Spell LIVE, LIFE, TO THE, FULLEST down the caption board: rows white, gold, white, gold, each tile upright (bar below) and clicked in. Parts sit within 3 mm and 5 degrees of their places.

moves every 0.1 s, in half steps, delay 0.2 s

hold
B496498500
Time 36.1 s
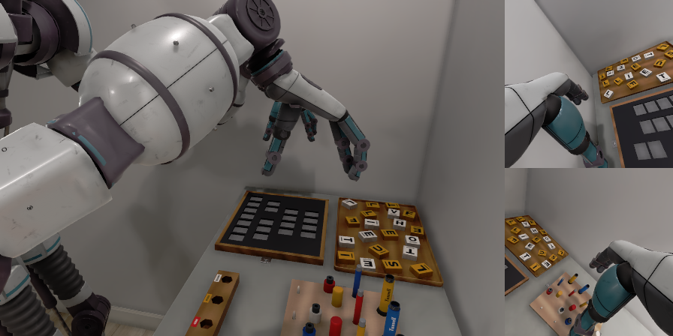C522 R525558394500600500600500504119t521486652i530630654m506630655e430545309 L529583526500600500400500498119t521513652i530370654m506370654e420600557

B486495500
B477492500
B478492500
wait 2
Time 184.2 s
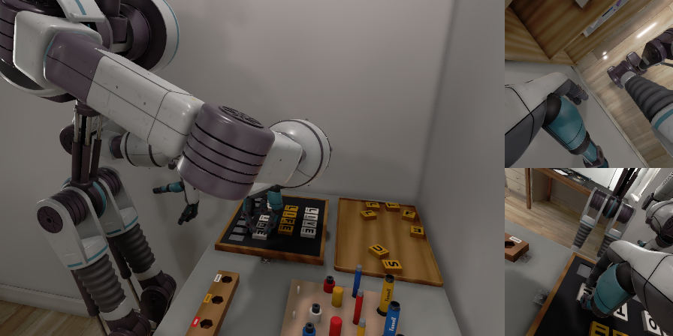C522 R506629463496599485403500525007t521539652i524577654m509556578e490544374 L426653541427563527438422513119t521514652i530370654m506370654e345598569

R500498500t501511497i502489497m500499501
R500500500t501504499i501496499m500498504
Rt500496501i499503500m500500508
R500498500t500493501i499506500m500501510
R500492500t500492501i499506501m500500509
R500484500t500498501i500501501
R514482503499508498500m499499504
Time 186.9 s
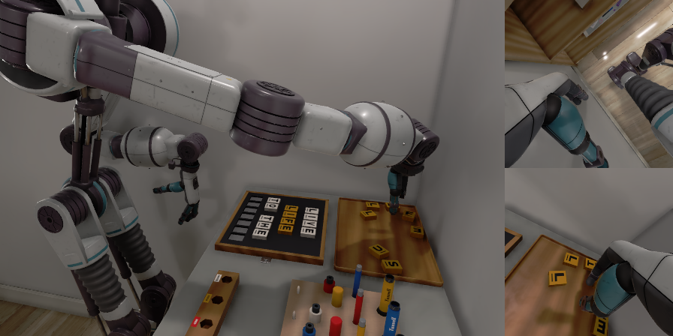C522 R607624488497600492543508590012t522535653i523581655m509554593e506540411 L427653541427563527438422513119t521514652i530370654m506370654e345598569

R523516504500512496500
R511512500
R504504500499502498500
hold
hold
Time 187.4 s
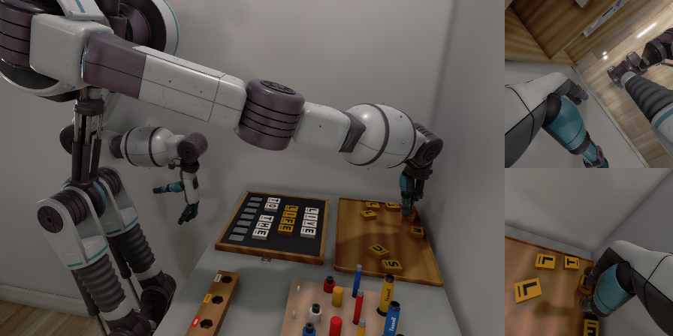C522 R617627490499600493558506581012t522535653i523581655m509554593e507541422 L426653541427563527438422513119t521514652i530370654m506370654e345598569

R499506503
R500512504497498499500
R500514504
R501512502
R500510500
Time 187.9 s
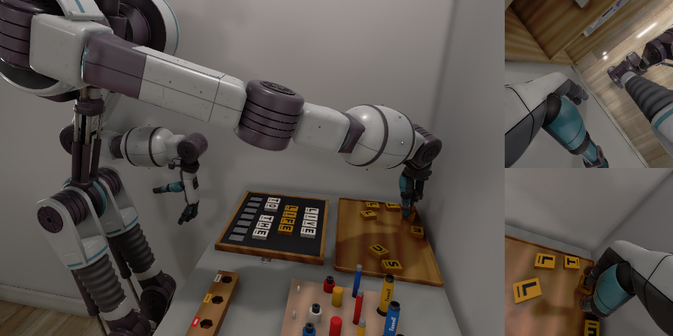C522 R617628490500600492558507581012t522535653i523581655m509554593e507542423 L426653541427563527438422513119t521514652i530370654m506370654e345598569

R500508500
R495508498
R490506497
R483506496
R476506494
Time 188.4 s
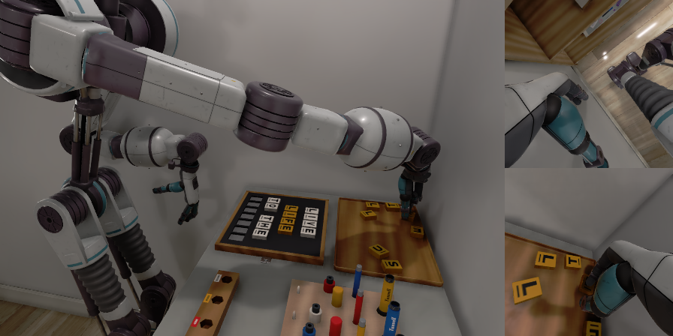C522 R617630491500600492557506582012t522535653i523581655m509554593e507543424 L426653541427563527438422513119t521514652i530370654m506370654e345598569

R469506493e495492453
R467506493e495490455
R474506493
R481504496
R490500497
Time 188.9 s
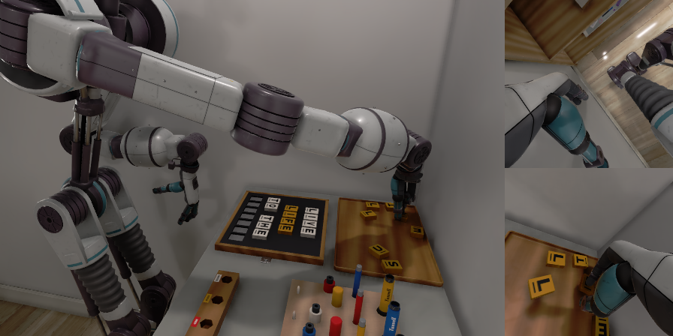C522 R611630490501600492558506582012t522535653i523581655m509554593e506541413 L426653541427563527438422513119t521514652i530370654m506370654e345598569

R498496501501500502500
R510492505505494502500i499501500
R521488509510488503500
R524492512510488505500i500500499
R520494514510488503500i500499500
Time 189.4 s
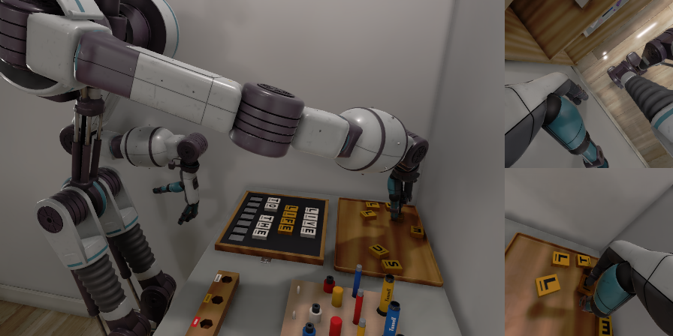C522 R609629490500600493556505583012t522535653i523581655m509554593e506541411 L426653541427563527438422513119t521514652i530370654m506370654e345598569

hold
R503502501502498499500
hold
hold
R497504508
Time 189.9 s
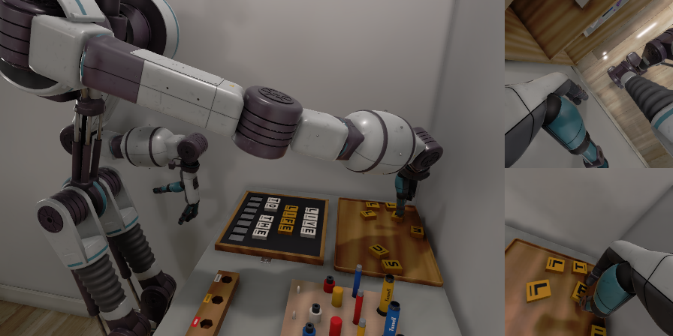C522 R613627492498600500549501587012t522535653i523581655m509554593e506545420 L427653541427563527438422513119t521514652i530370654m506370654e345598569

R494510513501500502500
R496514512
R498514505
R500512500
R499510498
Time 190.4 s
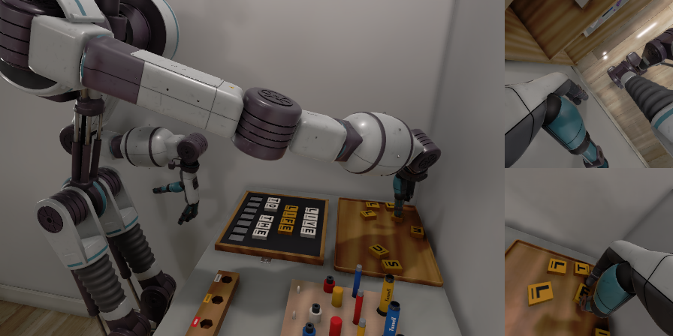C522 R612629494498600501549501587012t522535653i523581655m509554593e506546421 L426653541427563527438422513119t521514652i530370654m506370654e345598569

R500506500
hold
hold
Rt500501500i501497500
Rt500505500i501494500
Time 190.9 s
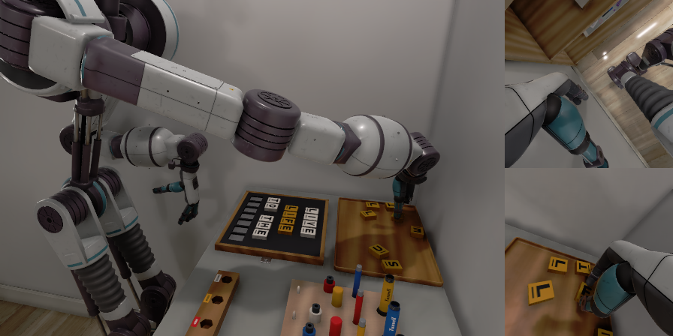C522 R612631494498600501549501587012t522535653i523581655m509554593e506547422 L426653541427563527438422513119t521514652i530370654m506370654e345598569

Rt500508500
Rt500505500i501494500
Rt500501500i500498500
Rt501505498i501493498m500500499
Rt501512496i502487495m500499496
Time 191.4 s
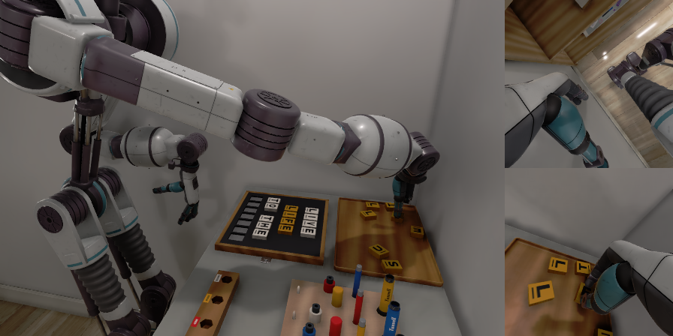C522 R612631494498600501549501587005t521539654i524576656m509554593e506547422 L426653541427563527438422513119t521514652i530370654m506370654e345598569

Rt502516495i503483494
Rm500500496
Rm500500496
Rm500500496
Rm500500496
hold
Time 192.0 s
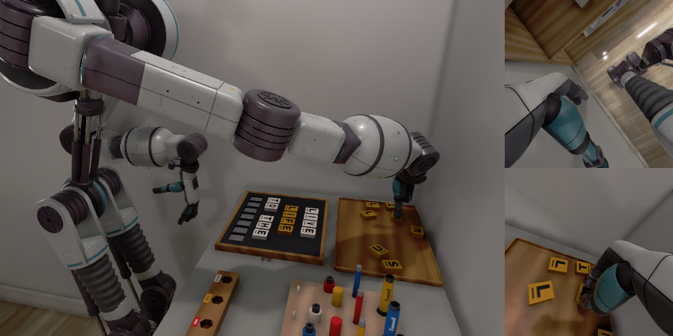C522 R612631494498600501549501587005t521539653i525575655m509554587e506547422 L426653541427563527438422513119t521514652i530370654m506370654e345598569

R500502500m500500496
R500496500
R500486500m500501497
R500474500
R497468499
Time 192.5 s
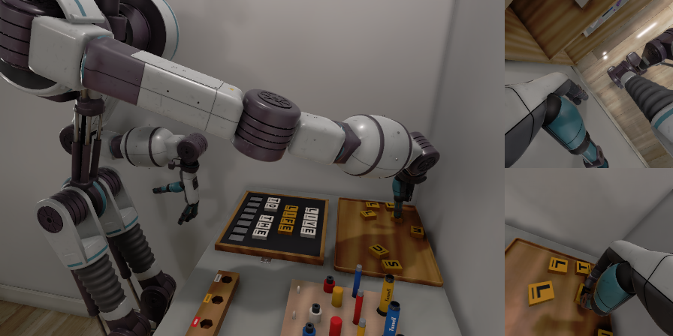C522 R612630494498600501549501587005t521539653i525575655m509554581e506547422 L426653541427563527438422513119t521514652i530370654m506370654e345598569

R486472503500504500500m500501498e502478461
R469478508500512500500e498474439
R445486513500520500500e492470417
R426488518502526499500e488462413
R410496522503530501500e482480419
